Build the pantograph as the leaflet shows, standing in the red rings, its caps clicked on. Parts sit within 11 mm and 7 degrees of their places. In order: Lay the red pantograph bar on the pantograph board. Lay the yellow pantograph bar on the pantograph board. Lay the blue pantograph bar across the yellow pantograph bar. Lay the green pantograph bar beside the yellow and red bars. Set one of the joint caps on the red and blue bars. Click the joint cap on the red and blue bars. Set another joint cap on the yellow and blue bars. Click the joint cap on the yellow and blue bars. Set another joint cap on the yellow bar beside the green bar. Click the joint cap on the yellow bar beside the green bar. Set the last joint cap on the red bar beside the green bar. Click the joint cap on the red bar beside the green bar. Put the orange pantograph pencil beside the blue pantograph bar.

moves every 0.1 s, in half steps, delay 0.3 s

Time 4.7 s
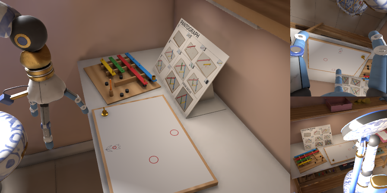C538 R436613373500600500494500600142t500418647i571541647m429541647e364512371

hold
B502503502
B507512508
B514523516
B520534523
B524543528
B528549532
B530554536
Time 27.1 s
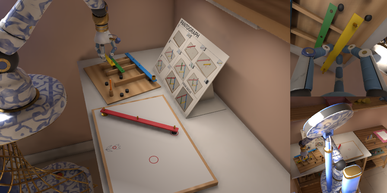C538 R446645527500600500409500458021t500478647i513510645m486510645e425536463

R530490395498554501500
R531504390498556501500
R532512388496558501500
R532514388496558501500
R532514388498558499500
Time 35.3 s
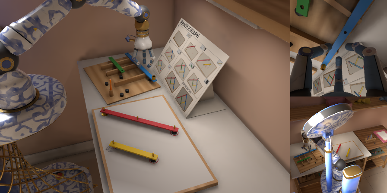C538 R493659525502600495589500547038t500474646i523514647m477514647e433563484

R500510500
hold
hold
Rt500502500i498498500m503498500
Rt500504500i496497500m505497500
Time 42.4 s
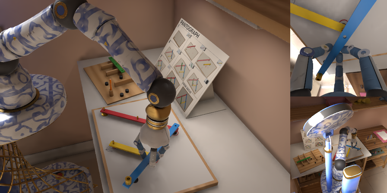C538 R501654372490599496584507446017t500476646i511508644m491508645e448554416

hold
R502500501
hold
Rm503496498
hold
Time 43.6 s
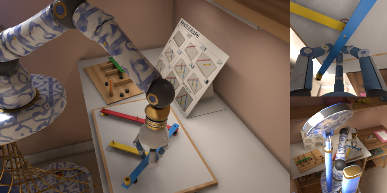C538 R500654372490599496584507446017t500476646i511508644m491508645e448554415

R503500503
R502500506
R500498506
R497498505
R495500503
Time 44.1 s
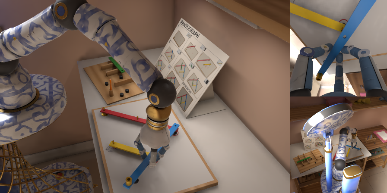C538 R501654373490599496584507446017t500476646i511508644m491508645e448554416

R492500502
hold
R496500499
R497500497
R498500494
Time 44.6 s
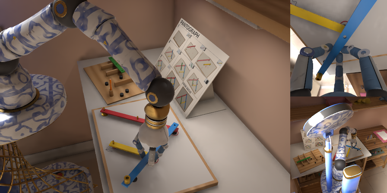C538 R500654373490599496584507446017t500476646i511508644m491508645e448553416

R500500494
R503500495
R504498499
R503498503
R503500503
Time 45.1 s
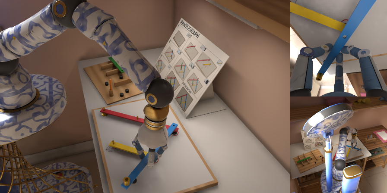C538 R500654372490599496584507446017t500476646i511508644m491508645e448553416

R501500502
hold
hold
R500490500
R500480500
R500478500
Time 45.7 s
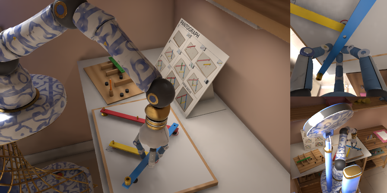C538 R500654373490599496584507446017t500476646i511508644m491508645e448553416

R500480500
hold
R500496500
hold
hold
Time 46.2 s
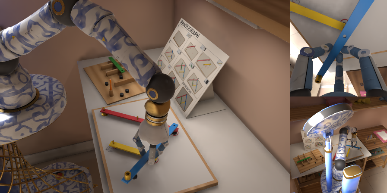C538 R500650373490599496584507446017t500476646i511508644m491508645e447552416

R499506502505502497500
R497512505509502494500
R495516503508502492500
R497516505508502492500i499498499m501495499
R497516505508502492500
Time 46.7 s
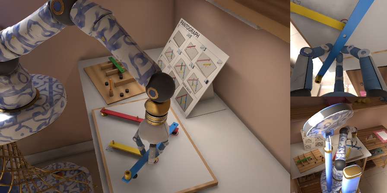C538 R500650373491600498584507445017t500476646i511508644m491508645e447551416

R497514503509502494500e498500492
R497508503m503496498
hold
hold
R499500498498498499500
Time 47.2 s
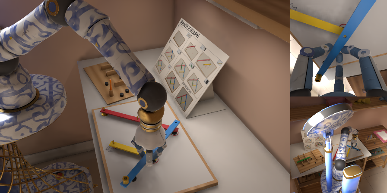C538 R499655374498600506583505444017t500476646i511508644m491508645e445550412

R500500500496498499500
R500500500496498501500
R500500500496498501500
hold
R500498500498500501500
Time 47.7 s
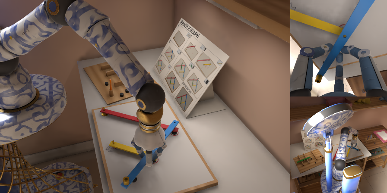C538 R499655375498600504583504445017t500476646i511508644m491508645e445550413

hold
R500500500
hold
R500502500
R502502499
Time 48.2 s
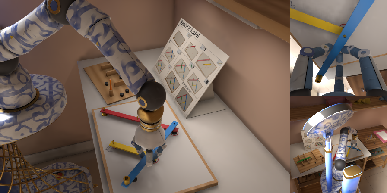C538 R499655374498600502584503446017t500476646i511508644m491508645e446550414

R501504498
R501504498
R500506500
R500506500
R498506501
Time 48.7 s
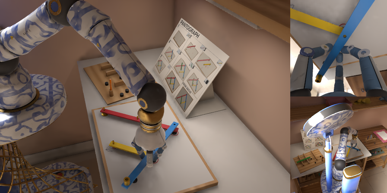C538 R500656374498600502584503446017t500476646i511508644m491508645e446551414

R496506501
R496508501
R498510501
hold
R500502500
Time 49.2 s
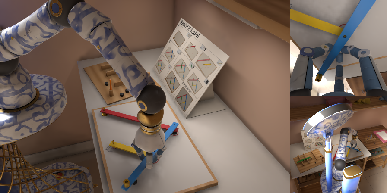C538 R499658374498600502584503446017t500476646i511508644m491508645e446551414

hold
Rm501495498
hold
R499500498
R499500496
hold
R502498499
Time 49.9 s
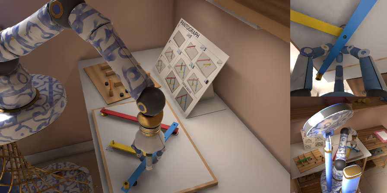C538 R499659374498600502584503446017t500476646i511508644m491508645e447552413

hold
R502500501
hold
R501500502
R499500502
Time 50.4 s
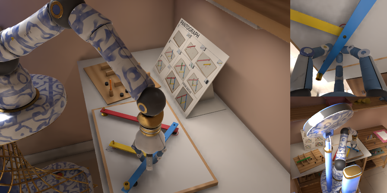C538 R500659374498600502584503446017t500476646i511508644m491508645e447552413

R499500502
R497500503
Rm502496498
R498498501
R498498499
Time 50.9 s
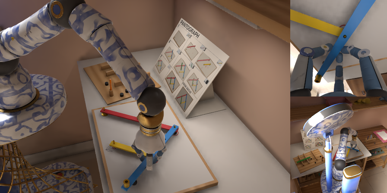C538 R500659374498600502584503446017t500476646i511508644m491508645e447552414

hold
R499500496
hold
R501500498
hold
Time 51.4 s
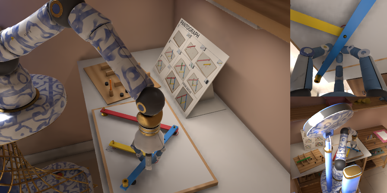C538 R499659374498600502584503446017t500476646i511508644m491508644e447552414

R502500501
hold
hold
hold
R500502500504500499500
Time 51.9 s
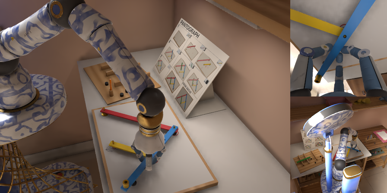C538 R499660374498600502584503446017t500476646i511508644m491508644e447552413

R500506500506500500500
R499510498506500500500
R500510500508500500500
R500510500508500500500
R500508500506500500500t500506498m502496499
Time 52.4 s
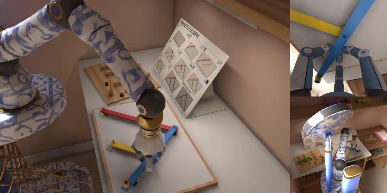C538 R499661374497600505584505446017t500476646i511508644m491508644e447554411

Rt500504499i503499500m498498500
Rt500500499i508503502m491503502
R500500500t500498500i512505502m487505502
Rt500497500i511505502m487505502
Ri507503501
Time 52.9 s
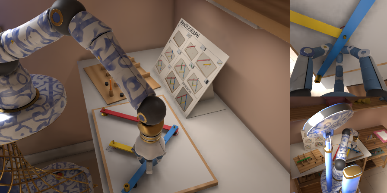C538 R499663374497599510584508446019t500476647i512509644m490508645e447555409

hold
Ri501500500m499500500
hold
hold
R498476501t500501500i499500500m501500500
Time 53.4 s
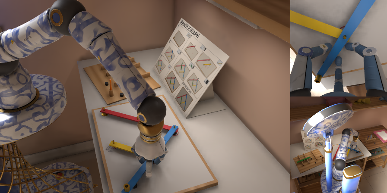C538 R499663374497599510584508446039t500473647i524514647m476513647e447555409

R498450507
R492436531500494500500
R485438560499488498500
R480452586499484498500
R475472600499482498500
R474488606500480500500
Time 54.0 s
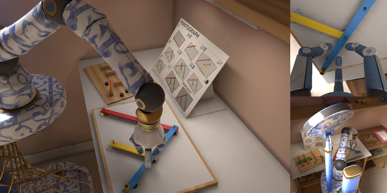C538 R498651381498599510586507450037t500474646i523514646m477513647e442545414

R474494611500480500500
R472496611498480501500
R473496609498480499500
R473498609499480498500
R473498609500480500500
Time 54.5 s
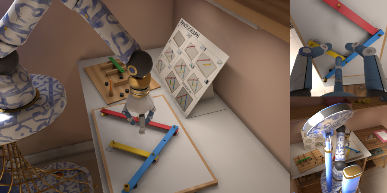C538 R490647410498600508594505466037t500474646i523514646m477513647e433533429

R473500609500478500500
R474500611499480498500
R473500609499480498500
R473500609500480500500
R473502609500480500500
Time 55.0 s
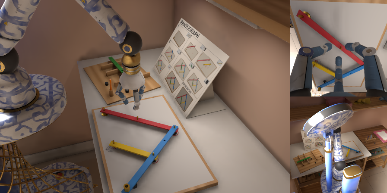C538 R484646437498600506599503483037t500474646i523514646m477513647e427529439

R474502606499480498500
R473502609499480498500
R474502611500480500500
R473504609500480500500
R473504609499480498500e485514552
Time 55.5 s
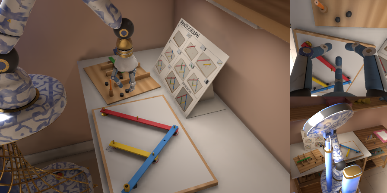C538 R475647469499600504600501504037t500474646i523514646m477513647e420527453

R473504609499478498500
R473506609499478498500
R473506609500480500500
R474506611500480500500
R475508608499480498500
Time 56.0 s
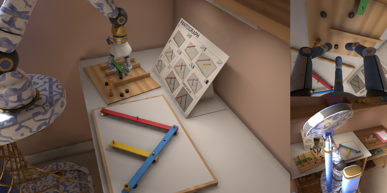C538 R469648496499600503598500522037t500474646i523514646m477513647e417530463

R474510604499480498500
R473512600500482500500
R478514589500484500500
R485518562499488498500
R491520536
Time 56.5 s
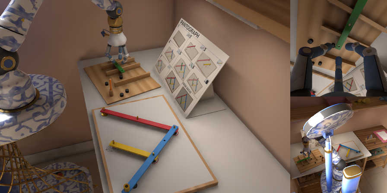C538 R461651528499600501591501541037t500474646i523514646m477513647e415541480

R496512516502498499500
hold
hold
hold
hold
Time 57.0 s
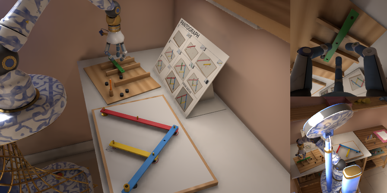C538 R458654538499600500589500546037t500474646i523514646m477513647e415546486

R501514498500498500500
R501526496
R499532496
R499532498499500498500
R499528498
R499522498
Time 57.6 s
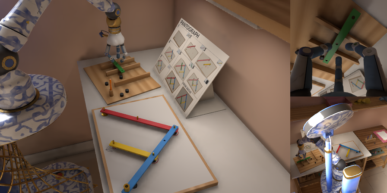C538 R458658537499600501588500547037t500474646i523514646m477513647e416548487

hold
R500504500
R500500500t500502500i498499500m503498500
Rt500505500i496497500m504497500
Rm505497500
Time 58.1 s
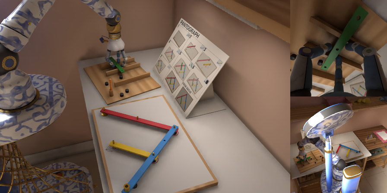C538 R458664537500600500588500547036t500474646i522513646m478513647e417550488

Rt500505500i496497500m505497500
Rt500499500i496497500m501499500
Rt500499500i496497500
Ri495497500
Rt500504499i498498499m504497499
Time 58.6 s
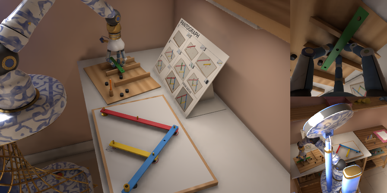C538 R458664537500600500588500547027t500478647i519511647m482511647e417550488

Rt500508497i495497497m508495496
Rt500508497i496496496
Rt500508497i496495497m505495497
Rt500507498m502495499
Ri498495499
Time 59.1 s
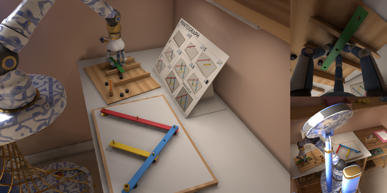C538 R458664537500600500588500547022t500477647i514510646m486510646e417550488

hold
hold
R503482487500502500500
R504466470501508502500
R511464441501514502500i499495499m501495499
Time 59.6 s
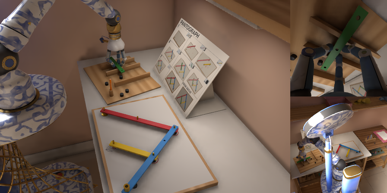C538 R458664537500600500588500547021t500477647i513509646m487509646e417550488

R516470413501520502500
R519476400501524502500
R520480395501526502500
R520484395501526502500t500508497i500494499m500494499
R521484393501526502500
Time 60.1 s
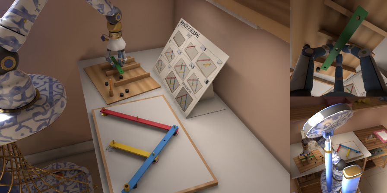C538 R461656522499600501593500536021t500477647i514509646m487509646e417542481

R521486393501526502500
R519488393501526502500
R519488393501526502500
R520490395501524502500
R520492395501524502500e507488463
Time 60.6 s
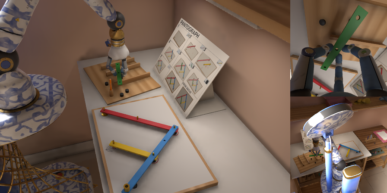C538 R467652490499600503600501509021t500477647i514508646m486509646e418530463

R522492395499526502500
R520492395499526504500
R522492395501526502500
R520494395501524502500
R519496393499524502500
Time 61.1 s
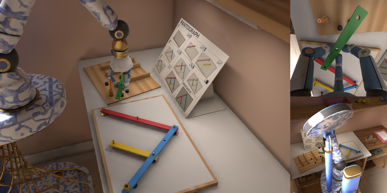C538 R472650464498600505599503488021t500477647i514508646m486509646e420527453

R519498393499526502500
R519498393501526502500
R520500395501526504500
R520504397499524504500
R519514408499522502500
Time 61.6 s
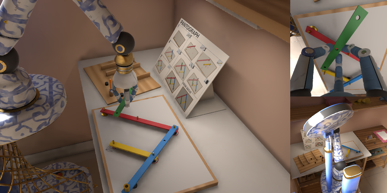C538 R478649435497600506593505464021t500477647i514508646m486509646e424527442

R514524422500518500500
R507530450500512500500
R503530479
R501520498
hold
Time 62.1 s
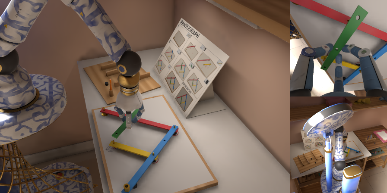C538 R483653410495600508584508446021t500477647i514508646m486509646e433534430

hold
R500498500
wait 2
R491502505498500501500
R484504509
R484504509498502499500
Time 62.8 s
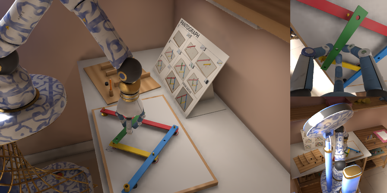C538 R483656410496600508584508446021t500477647i514508646m486509646e435535430

R486502508
hold
hold
R500500500
hold
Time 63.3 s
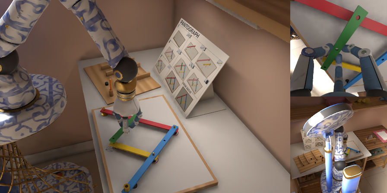C538 R479657412496600506583507445021t500477647i514508646m486509646e433533431

hold
R500504500
R500508500
R500508500
R499508498
R498506499
R498504499
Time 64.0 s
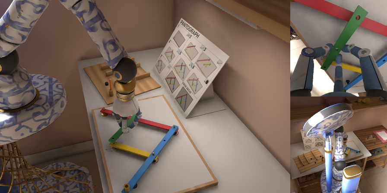C538 R479658412496600506583507445021t500477647i514508646m486509646e434534431

R498506501
R500510500
hold
hold
hold
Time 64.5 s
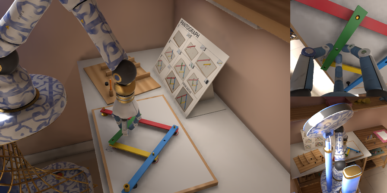C538 R479659412496600506583507445021t500477647i514508646m486509646e435535431

R500504500498500501500
R500508500496500501500
R500508500494500502500
R500508500t500506498i499496499m500496499
Rt500502499i500499499m500499499
